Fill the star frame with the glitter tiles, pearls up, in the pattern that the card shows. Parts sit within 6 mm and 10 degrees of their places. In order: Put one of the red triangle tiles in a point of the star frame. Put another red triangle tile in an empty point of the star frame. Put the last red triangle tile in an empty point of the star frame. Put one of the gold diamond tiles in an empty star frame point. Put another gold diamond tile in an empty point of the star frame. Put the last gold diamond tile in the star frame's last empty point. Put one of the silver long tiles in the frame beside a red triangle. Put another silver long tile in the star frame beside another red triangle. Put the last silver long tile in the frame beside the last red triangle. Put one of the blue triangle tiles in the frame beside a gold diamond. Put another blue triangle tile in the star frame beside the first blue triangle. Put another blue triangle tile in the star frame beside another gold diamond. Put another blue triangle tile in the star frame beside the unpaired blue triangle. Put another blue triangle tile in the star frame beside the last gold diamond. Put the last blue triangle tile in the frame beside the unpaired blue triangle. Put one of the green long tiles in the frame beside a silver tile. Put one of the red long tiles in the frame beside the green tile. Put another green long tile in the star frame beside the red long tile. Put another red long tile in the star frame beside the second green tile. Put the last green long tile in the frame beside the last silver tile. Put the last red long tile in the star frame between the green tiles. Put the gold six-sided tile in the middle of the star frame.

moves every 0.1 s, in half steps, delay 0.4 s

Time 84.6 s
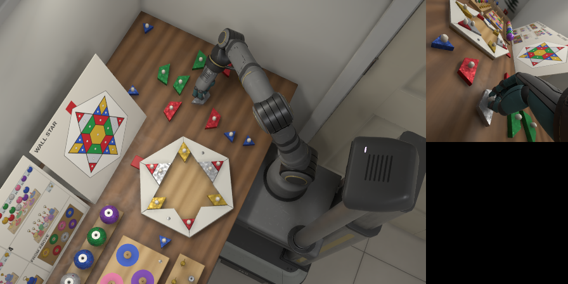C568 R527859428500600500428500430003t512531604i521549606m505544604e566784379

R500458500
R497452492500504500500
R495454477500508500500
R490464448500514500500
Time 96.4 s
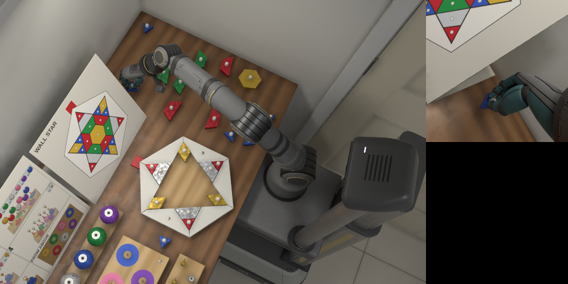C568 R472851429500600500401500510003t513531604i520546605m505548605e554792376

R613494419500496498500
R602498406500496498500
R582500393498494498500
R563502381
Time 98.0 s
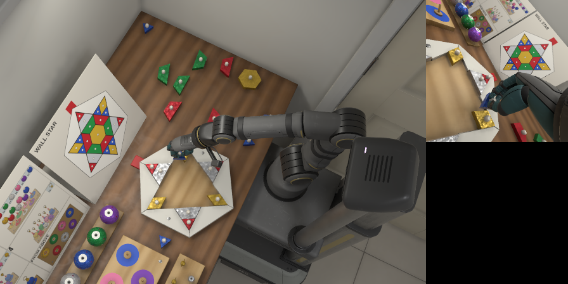C568 R510847372499600501400499504003t513531604i520546605m505548605e611775368

R498518502497482506500
R500526502497484506500
R500528502
R500526502
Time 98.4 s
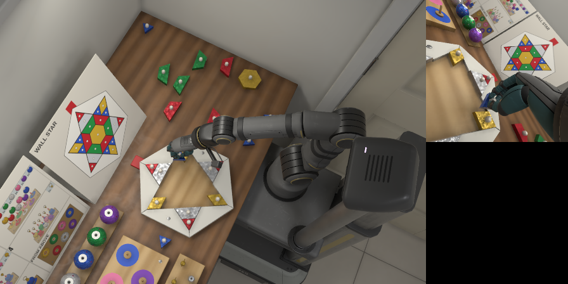C568 R510847371499600501400499503003t513531604i520546605m505548605e611775368

R500524502
R500520502
R500516504
R499510506
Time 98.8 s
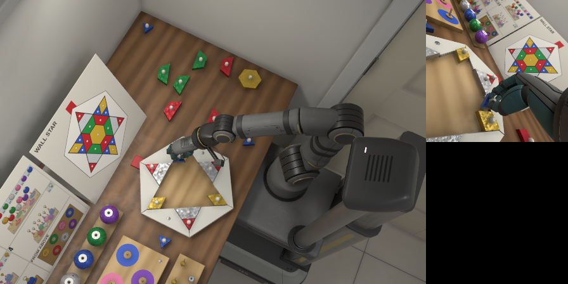C568 R510852372496600499400496495003t513531604i520546605m505548605e610775370

R499508506t499508497m500495498
R499504506
R499504506
hold
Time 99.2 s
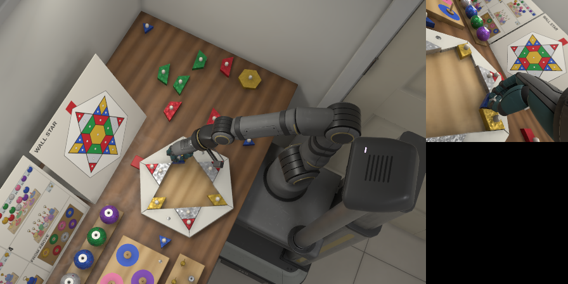C568 R510856372496600499400496495003t513531604i520546605m505548605e608775371

hold
hold
Rt500504499i499498499m500497499
Rt500499500i500499500m500499500
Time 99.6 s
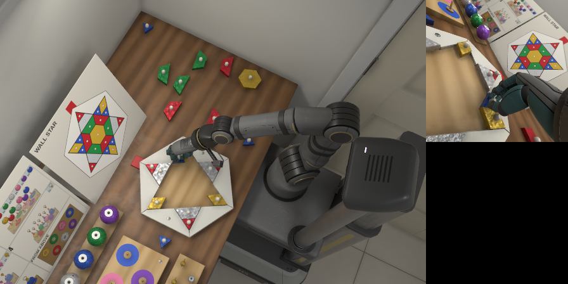C568 R510857373496600499400496495003t513531604i520546605m505548605e607775371

Ri500501500m500501500
R500500502t500498500i500502500m500502500
Rt500498500i500502500m500503500
R498498502t500497500i500503500m500503500
R498494502t500493500i501510500m500507500
R500488502i500510500
R500478502i499507500
R500470504
R497466510500502500500t500498500
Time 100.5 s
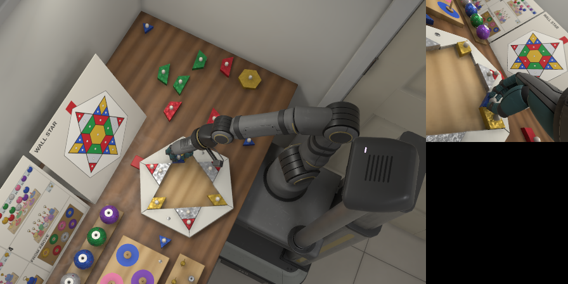C568 R510856373496600499400496495011t513527604i520549605m505552605e607775371

R493466523500506500500
R486470551500516502500
R480478580499526506500
R472486609501534508500
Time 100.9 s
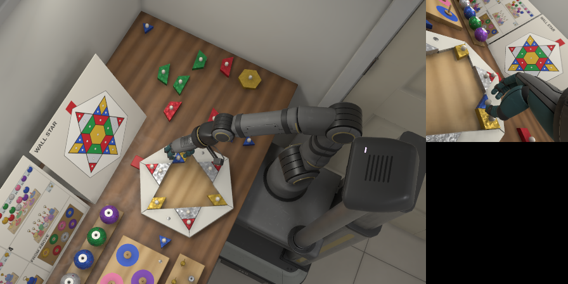C568 R510852373496600499400496495023t513522604i520558605m505557605e609775371

R468492631501540508500
R464496643503542508500
R463498649503542508500
R463500649505540509500
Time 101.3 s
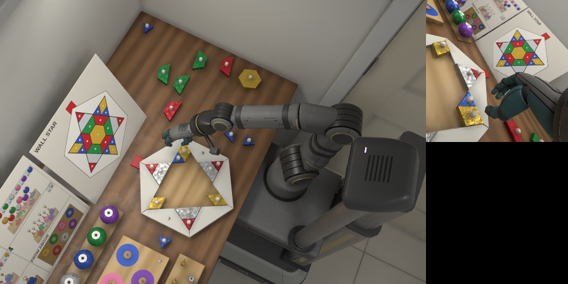C568 R507847383493600499400494506025t513521604i520558605m505557605e609775370

R463500651505538507500
R463500651505534507500
R463500651505530505500
R463502651505526505500
